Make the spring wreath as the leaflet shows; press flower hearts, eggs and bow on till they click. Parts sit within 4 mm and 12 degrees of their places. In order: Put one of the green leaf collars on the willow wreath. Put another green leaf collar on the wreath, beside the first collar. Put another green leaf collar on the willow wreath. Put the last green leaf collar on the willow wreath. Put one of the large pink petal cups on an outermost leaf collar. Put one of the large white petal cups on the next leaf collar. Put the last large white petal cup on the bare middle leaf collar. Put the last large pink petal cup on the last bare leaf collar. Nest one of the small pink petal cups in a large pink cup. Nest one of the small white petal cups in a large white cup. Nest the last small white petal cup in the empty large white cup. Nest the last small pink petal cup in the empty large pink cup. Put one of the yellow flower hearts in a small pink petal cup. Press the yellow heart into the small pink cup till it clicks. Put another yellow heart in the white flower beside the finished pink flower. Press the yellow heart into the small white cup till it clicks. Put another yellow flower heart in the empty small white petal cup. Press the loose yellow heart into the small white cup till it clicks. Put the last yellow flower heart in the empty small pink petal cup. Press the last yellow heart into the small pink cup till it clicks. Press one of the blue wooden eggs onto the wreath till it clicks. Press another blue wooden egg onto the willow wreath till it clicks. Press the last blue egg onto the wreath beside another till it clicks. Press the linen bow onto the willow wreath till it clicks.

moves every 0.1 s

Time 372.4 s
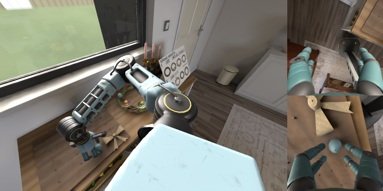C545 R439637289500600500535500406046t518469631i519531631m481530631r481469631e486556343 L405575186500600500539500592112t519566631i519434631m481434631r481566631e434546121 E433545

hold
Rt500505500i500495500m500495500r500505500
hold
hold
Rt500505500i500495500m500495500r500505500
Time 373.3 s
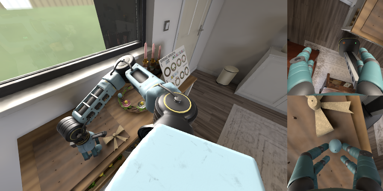C545 R439637289500600500535500406028t518479631i519523631m481521631r481479631e486556343 L405575186500600500539500592112t519566631i519434631m481434631r481566631e434546121 E433545

Rt500499500i500501500m500496500r500505500
Rm500496500r500505500
Rm500496500r500504500
Rm500496500r500504500
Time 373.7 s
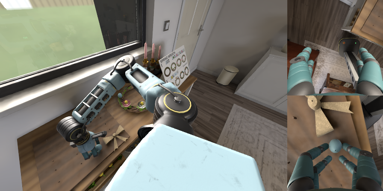C545 R439637289500600500535500406030t518477631i519524631m481517631r481484631e486556343 L405575186500600500539500592112t519566631i519434631m481434631r481566631e434546121 E433545

Rm500496500r500504500
Rm500496500r500504500
Rm500496500r500504500
Rm500501500r500504500
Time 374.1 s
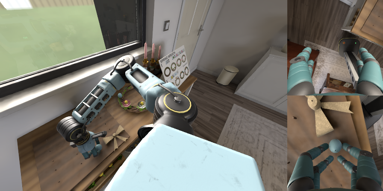C545 R439637289500600500535500406030t518477631i519524631m481513631r481489631e486556343 L405575186500600500539500592112t519566631i519434631m481434631r481566631e434546121 E433545

Rr500504500
Rr500504500
Rr500505500
Rr500503500
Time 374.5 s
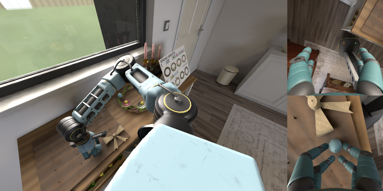C545 R439637289500600500535500406030t518477631i519524631m481515631r481493631e486556343 L405575186500600500539500592112t519566631i519434631m481434631r481566631e434546121 E433545

Rt500506498i500491497m500491497r500507496
Rt500505500i500495500m500496500r500502500
Rt500502501i500499501
Rt500498501i500502501m500498502
Rm500497501
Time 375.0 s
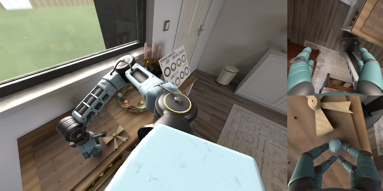C545 R439637289500600500535500406028t518479632i519523631m481511631r481496631e486556343 L405575186500600500539500592112t519566631i519434631m481434631r481566631e434546121 E433545

Rm500496500
Rm500494500
Rt500506498i500493498m500493497r500506497
Rt500512497i500484495m500486493r500515493
